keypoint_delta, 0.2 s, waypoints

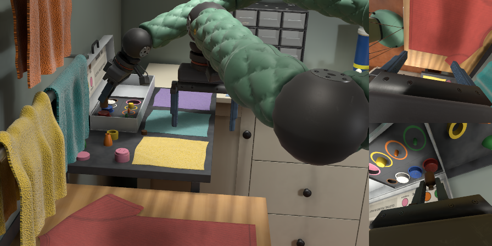R -221 609 1745, -48 87 15, -29 0 -96, 25. L 59 457 1170, 0 100 0, -99 0 10, 110. Base. Camera 708, 2 37 93, 100 -4 0

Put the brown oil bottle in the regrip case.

R505500545494500490501500497 L500500500 B500500500
